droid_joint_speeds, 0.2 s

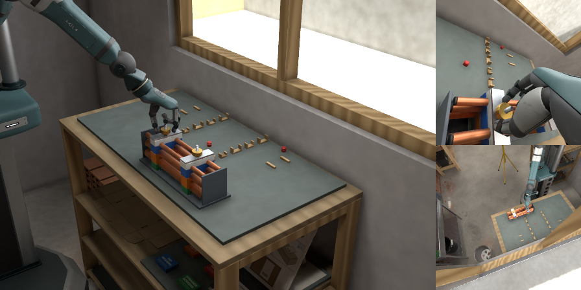R joints -53 32 104 8 0, 404 489 145, 0 -1 -100, 59 81 -1, 21, tips 12 21 125, 19 69 126, 7 45 71. Torso joints 611. Base. Camera 1665 -189 853, -73 50 -47, 57 82 -1

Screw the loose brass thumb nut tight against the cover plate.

[0.00, 0.00, 0.00, 0.00, 0.00, 0.90, -0.040, 0.033, 0.000, 0.034, -0.032, -0.001, 0.000, 0.000, 0.000, 0.000, 0.000, 0.000, 0.00]
